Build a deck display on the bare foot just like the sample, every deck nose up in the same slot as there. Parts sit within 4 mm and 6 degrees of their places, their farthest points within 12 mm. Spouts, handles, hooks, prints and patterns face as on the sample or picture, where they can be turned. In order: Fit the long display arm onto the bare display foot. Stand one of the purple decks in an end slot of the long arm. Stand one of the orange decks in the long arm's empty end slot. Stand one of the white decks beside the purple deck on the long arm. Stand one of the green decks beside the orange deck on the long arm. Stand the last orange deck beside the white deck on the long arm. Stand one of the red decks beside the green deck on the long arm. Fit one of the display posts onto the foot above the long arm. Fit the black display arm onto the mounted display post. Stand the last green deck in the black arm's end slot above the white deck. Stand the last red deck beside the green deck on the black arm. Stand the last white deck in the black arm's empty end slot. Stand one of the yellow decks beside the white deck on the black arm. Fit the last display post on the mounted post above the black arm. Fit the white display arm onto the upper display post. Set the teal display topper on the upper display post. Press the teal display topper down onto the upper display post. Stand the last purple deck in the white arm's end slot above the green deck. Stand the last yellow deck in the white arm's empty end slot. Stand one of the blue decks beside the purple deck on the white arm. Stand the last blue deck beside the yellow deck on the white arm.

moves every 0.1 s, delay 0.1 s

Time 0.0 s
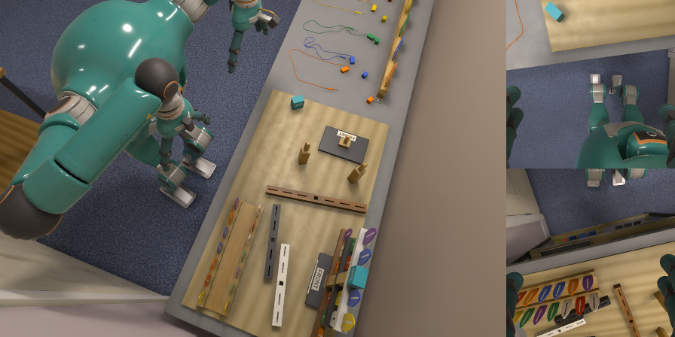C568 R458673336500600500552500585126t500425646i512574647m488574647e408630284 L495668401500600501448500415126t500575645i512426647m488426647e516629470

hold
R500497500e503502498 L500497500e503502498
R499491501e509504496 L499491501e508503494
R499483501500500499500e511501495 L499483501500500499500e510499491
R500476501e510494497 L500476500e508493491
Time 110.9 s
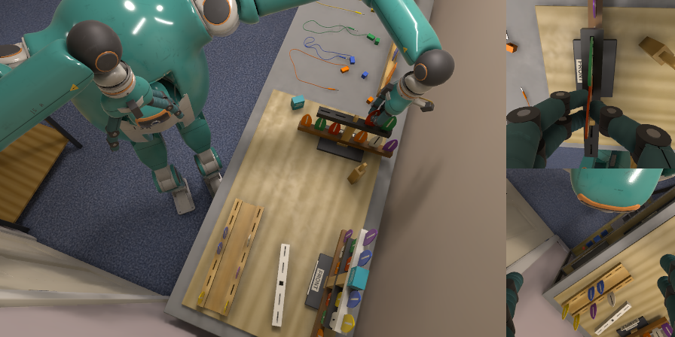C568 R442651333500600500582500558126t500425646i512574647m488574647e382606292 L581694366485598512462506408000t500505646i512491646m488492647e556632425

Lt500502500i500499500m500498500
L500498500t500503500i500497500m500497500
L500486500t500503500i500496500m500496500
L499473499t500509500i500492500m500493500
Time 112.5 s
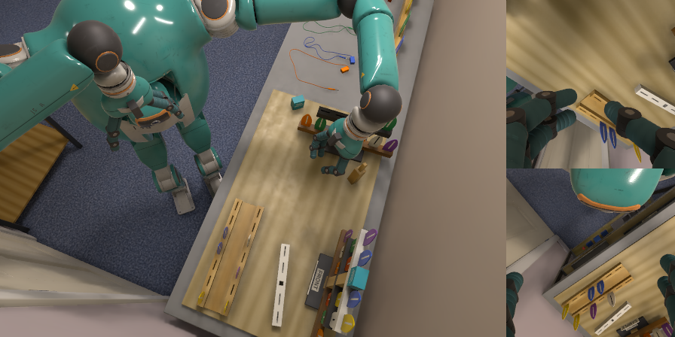C568 R442651333500600500582500558126t500425646i512574647m488574647e382606292 L538690328470595490539503408026t500522646i512479647m488478647e558637408

L453517460497473503500e497510471
L453518460497473503500
L453518460496473502500
L453519461496474502500
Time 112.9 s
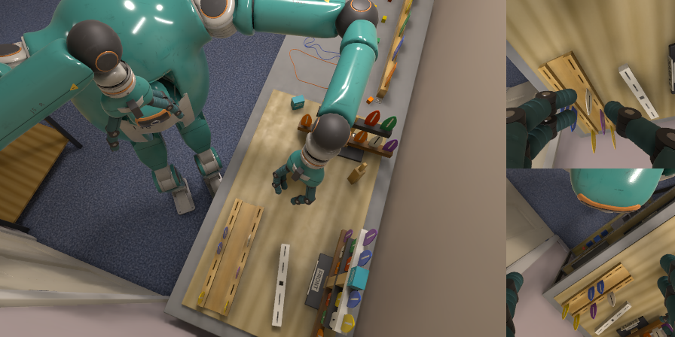C568 R442651333500600500582500558126t500425646i512574647m488574647e382606292 L517697309474593475572502431026t500522646i512479647m488478647e557643395

L455520462496475502500
L459524466496477502500
L474528478496484501500
L489529490497492500500
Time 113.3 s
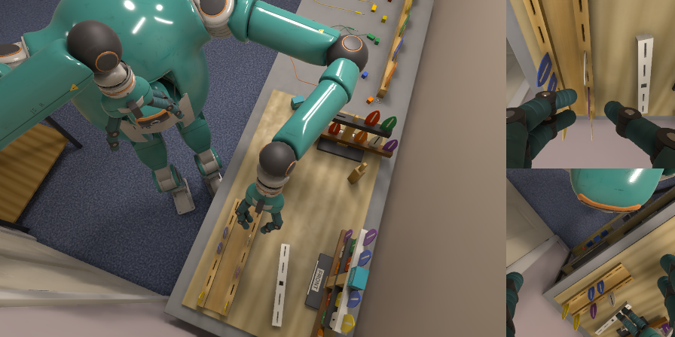C568 R442651333500600500582500558126t500425646i512574647m488574647e382606292 L498707292483591462592501461026t500522646i512479647m488478647e550650376

L498519498
hold
hold
L501500500
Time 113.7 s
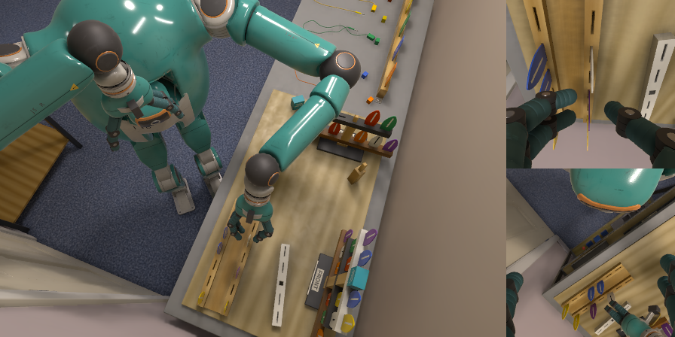C568 R442651333500600500582500558126t500425646i512574647m488574647e382606292 L495715290486590459595500467026t500522646i512479647m488478647e549656373

hold
hold
hold
L501500500
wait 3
L499512500t500494500i500505500m500507500
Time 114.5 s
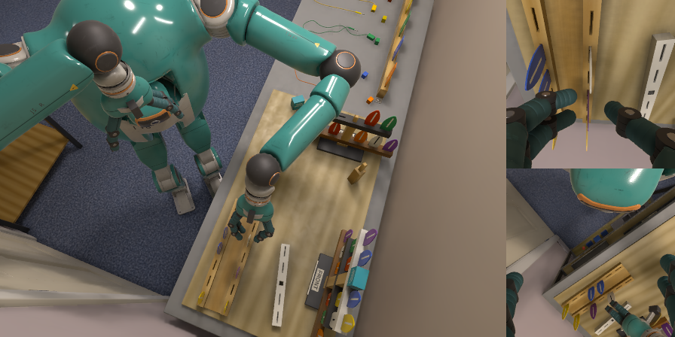C568 R442651333500600500582500558126t500425646i512574647m488574647e382606292 L495715290486590459595500467026t500522646i512479647m488478647e549656373

L497523500
L497527500t500494500i500506500m500507500e498512499
L498524499499500501500t500494500i500506500m500507499e498510499
L500518500t500494500i500506500m500507499
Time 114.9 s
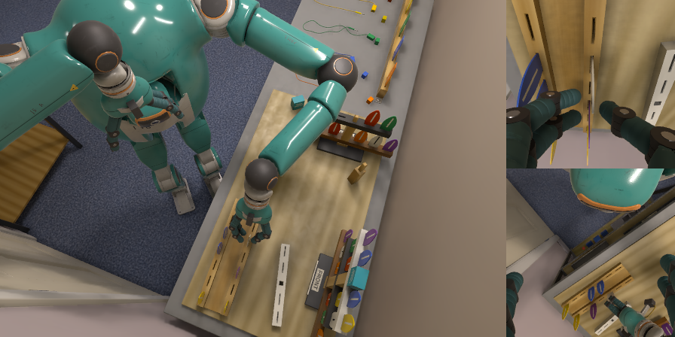C568 R442651333500600500582500558126t500425646i512574647m488574647e382606292 L494723290486590459595500467015t500516646i512484647m488485647e548660373

L501511500t500494500i500506500m500507500
L500504500t500494500i500506500m500506500
Lt500494500i500506500m500506500
Lt500498499i500503499m500502499
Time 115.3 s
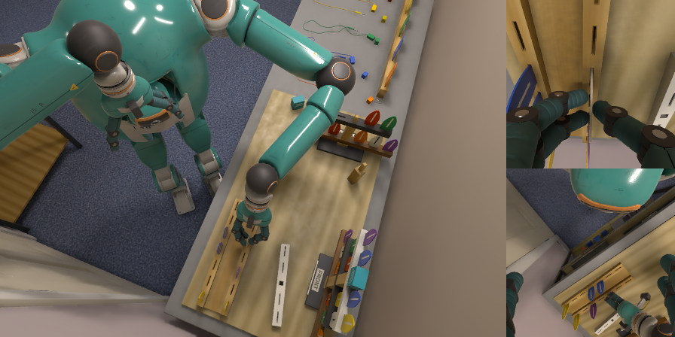C568 R442651333500600500582500558126t500425646i512574647m488574647e382606292 L494728290485590458595501467001t500509646i512490647m488492647e548662373

Lt500495497i500503498m500505498
Lt500490494i500507496m500508495
L500499500t500486493i500509496m500510495
L500489500t500487494
L501478502500501500500t500488494
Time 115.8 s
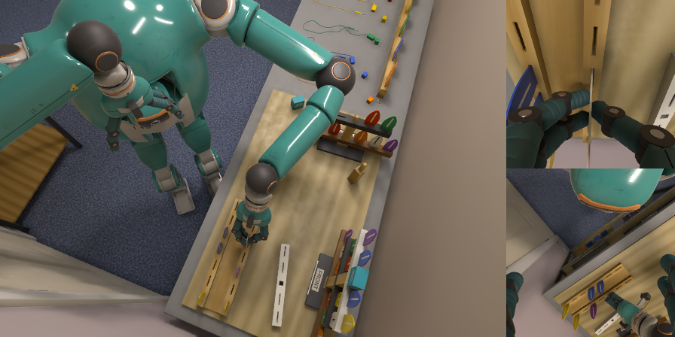C568 R442651333500600500582500558126t500425646i512574647m488574647e382606292 L494728290485590458595501467000t500507645i512493646m488494646e548662373

L508472511500506500500
L516471523501512500500
L525473536501519501500
L531476545501525501500
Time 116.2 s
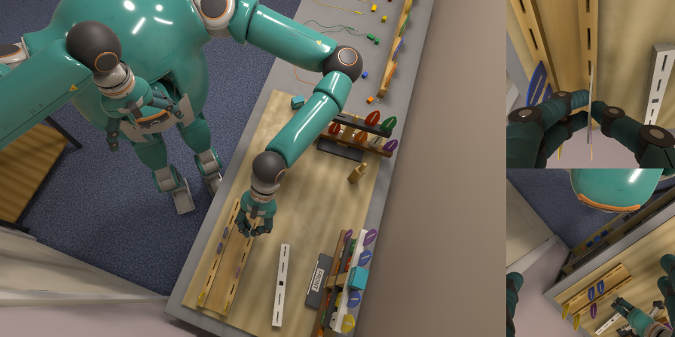C568 R442651333500600500582500558126t500425646i512574647m488574647e382606292 L498717295481590460591501459000t500507645i512493646m488494646e552655379

L535478550501528501500
L535479551501528501500
L534480551501528501500
L534481550501529501500
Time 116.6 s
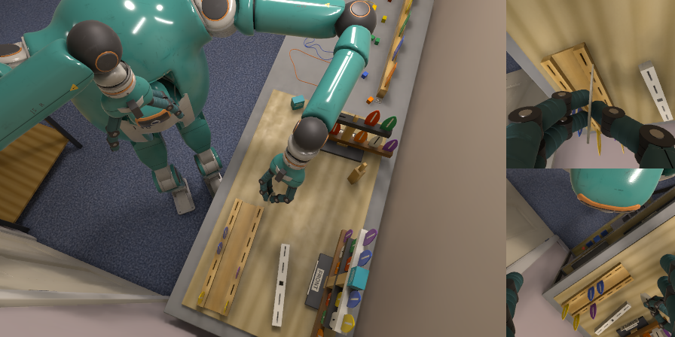C568 R442651333500600500582500558126t500425646i512574647m488574647e382606292 L512706316467590471569502427000t500507645i512493646m488494646e558645403

L535481550501529501500
L535481550501528501500
L535481551501528500500
L535481551502528500500
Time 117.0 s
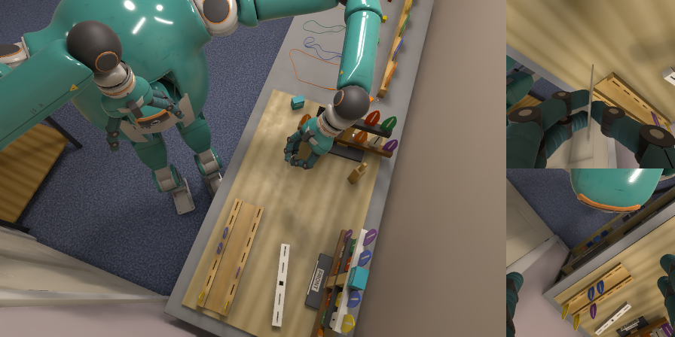C568 R442651333500600500582500558126t500425646i512574647m488574647e382606292 L526698339457589488532503405000t500507645i512493646m488494646e557635420

L535481550502528500500
L535482550501528500500
L534484549501527499500
L530488544502525499500
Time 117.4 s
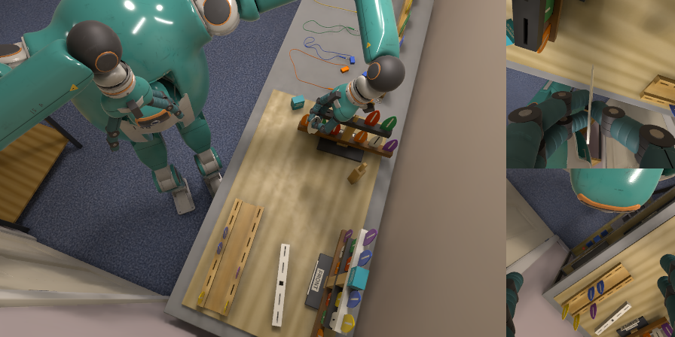C568 R442651333500600500582500558126t500425646i512574647m488574647e382606292 L541689362456589507491504400000t500507645i512493646m488494646e553627431

L521499531502518499500
L512509517502510500500
L505509507
hold
